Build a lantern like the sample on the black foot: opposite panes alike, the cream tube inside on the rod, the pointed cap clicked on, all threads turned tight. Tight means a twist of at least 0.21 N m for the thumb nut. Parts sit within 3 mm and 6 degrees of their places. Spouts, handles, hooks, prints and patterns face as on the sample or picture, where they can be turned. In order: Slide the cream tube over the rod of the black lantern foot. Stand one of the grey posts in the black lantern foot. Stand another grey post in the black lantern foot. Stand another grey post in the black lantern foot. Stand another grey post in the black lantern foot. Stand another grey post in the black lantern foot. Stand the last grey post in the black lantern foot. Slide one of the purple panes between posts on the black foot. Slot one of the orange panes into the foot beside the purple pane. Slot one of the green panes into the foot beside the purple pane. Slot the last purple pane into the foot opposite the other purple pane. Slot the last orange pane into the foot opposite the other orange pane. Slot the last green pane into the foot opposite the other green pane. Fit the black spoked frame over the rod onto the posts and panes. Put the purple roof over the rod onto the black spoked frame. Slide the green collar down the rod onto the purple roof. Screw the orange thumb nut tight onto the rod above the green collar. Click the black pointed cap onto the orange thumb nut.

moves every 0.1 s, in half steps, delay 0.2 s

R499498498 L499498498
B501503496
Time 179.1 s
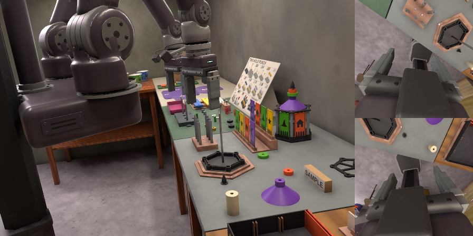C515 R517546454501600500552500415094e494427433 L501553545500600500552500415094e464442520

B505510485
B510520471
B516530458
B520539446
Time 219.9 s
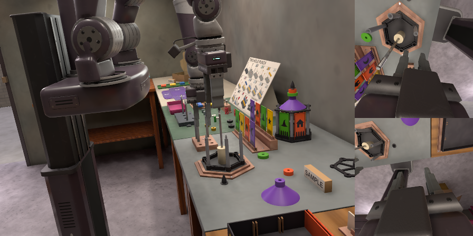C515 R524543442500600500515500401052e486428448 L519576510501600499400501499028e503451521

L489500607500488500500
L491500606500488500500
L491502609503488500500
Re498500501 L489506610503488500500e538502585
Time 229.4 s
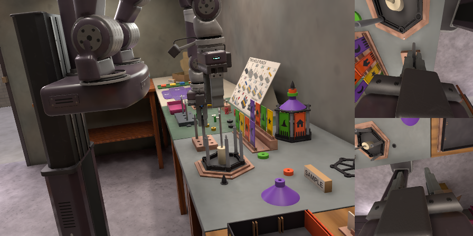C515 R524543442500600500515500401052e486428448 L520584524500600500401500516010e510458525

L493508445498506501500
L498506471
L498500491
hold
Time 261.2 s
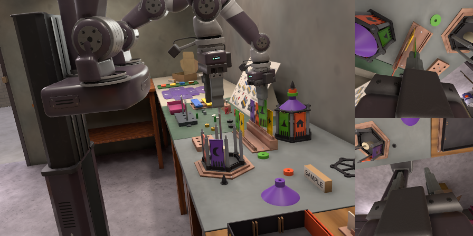C515 R524543442500600500515500401052e486428448 L577573533501600500416501446002e527467539

L470498402498424501500
L467498402497424500500
L465500403497424500500
L463502407498424501500
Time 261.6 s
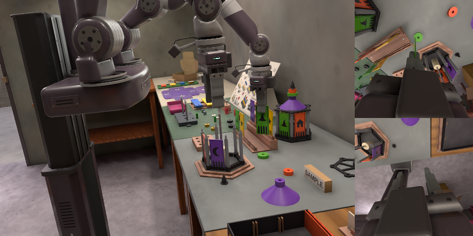C515 R524543442500600500515500401052e486428448 L571573511501600500459501409002e524466526

L453510420498424501500
L438520437500424500500
L424530450499424498500
L417534461497426500500
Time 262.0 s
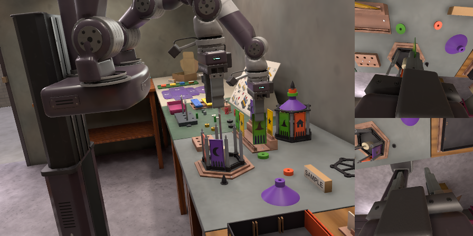C515 R524543442500600500515500401052e486428448 L561576494501600501514501401002e519467515

L425532475497438500500
L437528491498454501500
L455522510498474501500
L471516525
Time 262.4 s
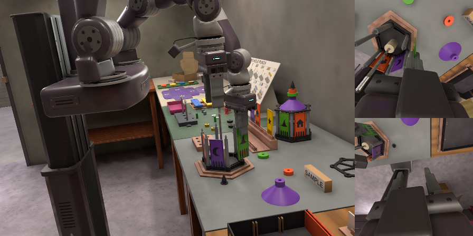C515 R524543442500600500515500401052e486428448 L546583487501600500556499417002e514467508

L485508519
hold
L497498502
hold
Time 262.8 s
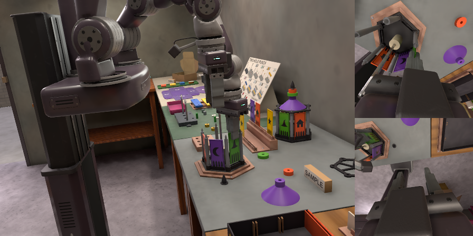C515 R524543442500600500515500401052e486428448 L542585491501600500559499420002e514467509

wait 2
L500498503
hold
L498498504
hold
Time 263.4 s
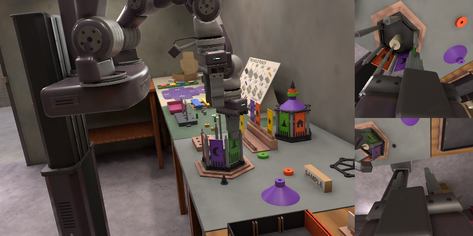C515 R524543442500600500515500401052e486428448 L542585491500600500559499419002e514467509

hold
hold
L498500501
L498502501
L498506501
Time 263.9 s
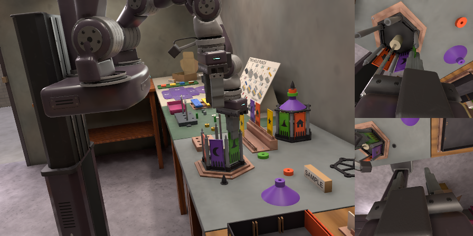C515 R524543442500600500515500401052e486428448 L542585491500600500559499419002e514467509

L498508501
L498508501
L498510501
L498510501
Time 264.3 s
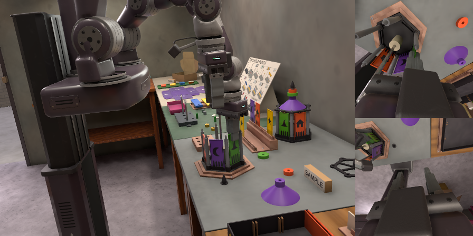C515 R524543442500600500515500401052e486428448 L542587491500600500559499419002e514468509

L498510501
L497510502
L497508502
hold
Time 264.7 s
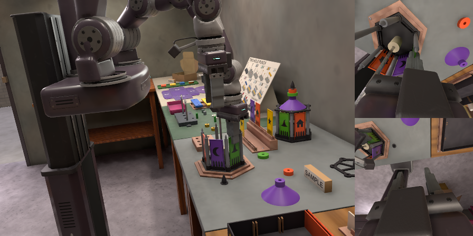C515 R524543442500600500515500401052e486428448 L542590491500600500559499419002e515471508

L498500501
hold
hold
L498500501500498500500
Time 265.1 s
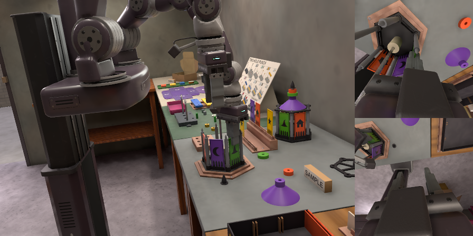C515 R524543442500600500515500401052e486428448 L542590491500600500559499419002e515471508

hold
hold
hold
hold
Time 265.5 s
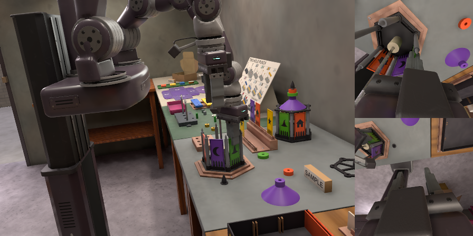C515 R524543442500600500515500401052e486428448 L542590491500600500560500420002e515471508

hold
hold
L497500502500500500525
hold
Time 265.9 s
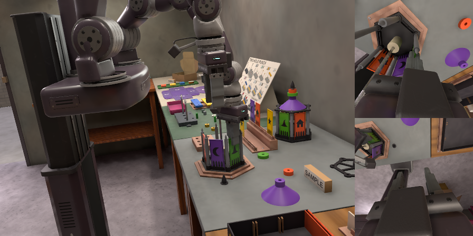C515 R524543442500600500515500401052e486428448 L542590491500600500560500420002e515471508

hold
hold
L498494501
L498470501
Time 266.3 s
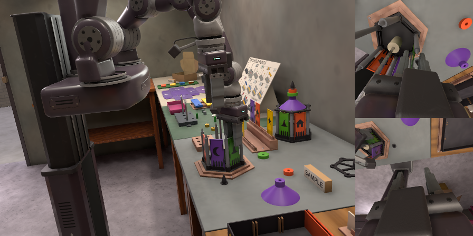C515 R524543442500600500515500401052e486428448 L542591491500600500560500420027e515471508

L500440503
L501412504
L501402512
L515424542500488500500
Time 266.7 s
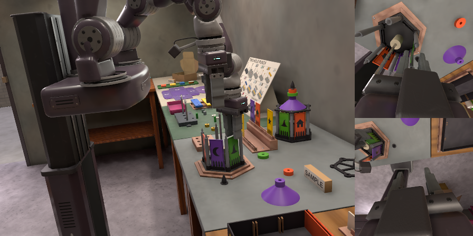C515 R524543442500600500515500401052e486428448 L542579491501600500560499420027e512462510

L529458576500474500500
L538482597500466500500
L543490604500464500500
L541494605501464502500
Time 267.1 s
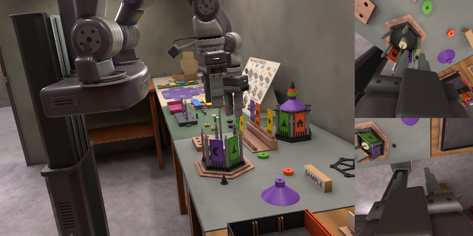C515 R524543442500600500515500401052e486428448 L547568505501600499572499430027e512453521

L539494606503464500500
L539494606502464499500
L542494606502464499500
L541494605502464499500
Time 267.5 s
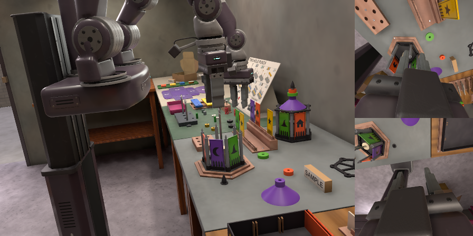C515 R524543442500600500515500401052e486428448 L556567527500600499587499451027e517453535

L541494605502466499500
L541494605502466499500
L542494606502464499500
L541494605502464499500
